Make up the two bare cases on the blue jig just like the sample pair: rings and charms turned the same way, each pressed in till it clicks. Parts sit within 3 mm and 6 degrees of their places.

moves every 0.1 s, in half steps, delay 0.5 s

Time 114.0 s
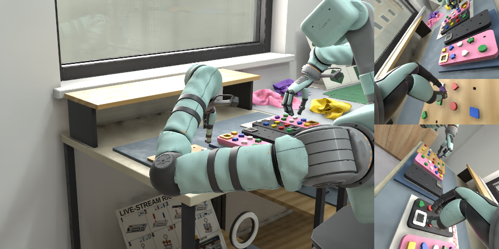C516 R585598622498600499405498468015t512525604i518553605m503553606e676552608 L522601567500600501492501400006t513474605i514450606m505462554e493593484

L577500510
L560504507
L538510502
L516516500
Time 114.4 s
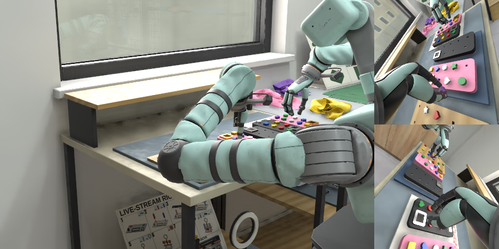C516 R585598622498600499405498468015t512525604i518553605m503553606e676552609 L540600571500600501493501400006t513474605i514450606m505462554e497590495

L506510498
hold
hold
L499498498
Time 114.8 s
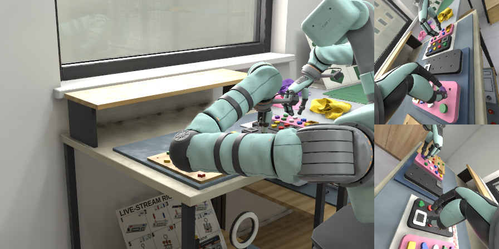C516 R585598622498600499405498468015t512525604i518553605m503553606e676552609 L554602573500600502493502400006t513474605i514450606m505462554e502588503

hold
L499500498
L499502498
L501502498
L501504498
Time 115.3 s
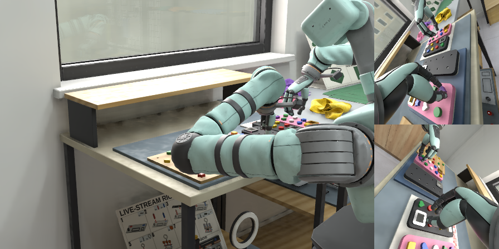C516 R585598622498600499405498468015t512525604i518553605m503553606e676552609 L555604573501600502493502400006t513474605i514450606m505462554e503590503

L501506498
L499506498
hold
hold
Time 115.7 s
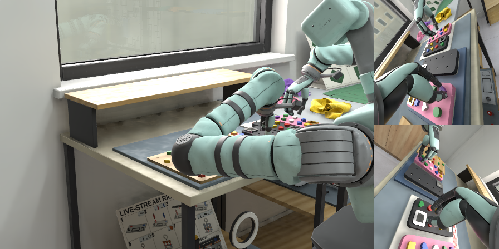C516 R585598622498600499405498468015t512525604i518553605m503553606e676552609 L555605573501600502493502400006t513474605i514450606m505462554e503591503

L499504498t501493498i501507498
L499500498t500498499i500502499
L499498498t500501500i500499500
L499494498t500501500i500498500
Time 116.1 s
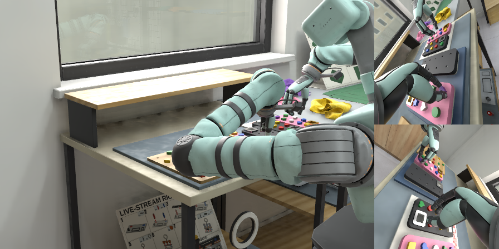C516 R585598622498600499405498468015t512525604i518553605m503553606e676552609 L555605573501600502493502400006t513474605i514450606m505462554e503591503

L493480496t500502500i500498500
L482468496t500502500i500497500
L451476496t500505500i500494500m500500502e486502479
L418488495t499506499i499492499e477520461
L398496492t499503499i499494499m500502504e475522453
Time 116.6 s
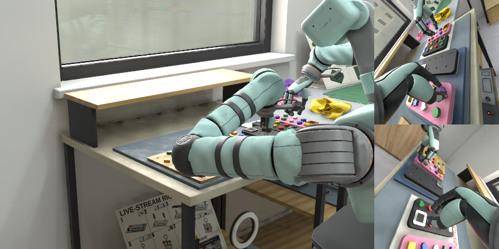C516 R585598622498600499405498468015t512525604i518553605m503553606e676552609 L554605573501600502493502400008t513476605i514449606m505462554e503591503

L395498493i499497499m500501506
L393498493501500502500t500499500
L393498493m500500504
L393498493i500501500
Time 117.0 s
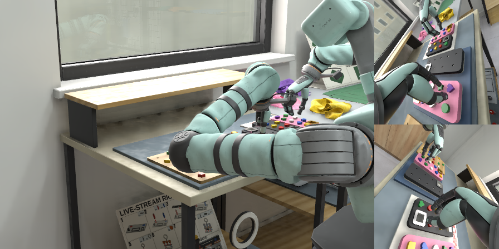C516 R585598622498600499405498468015t512525604i518553605m503553606e676552609 L544601573501600502492502400015t513480605i514443606m505462555e499590498

L393498493
L395502493e498508486
L401508493e500510494
L420524494
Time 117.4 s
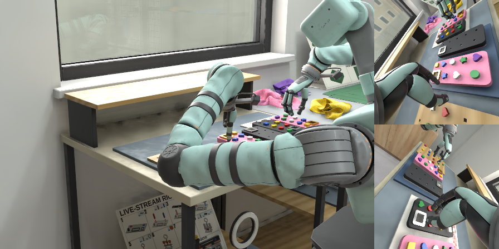C516 R585597622498600499405498468015t512525604i518553605m503553606e676552608 L523601572501600502492502400016t512481604i513440605m506464561e494593488

L443536497
L472534497
L493528498
L501514498
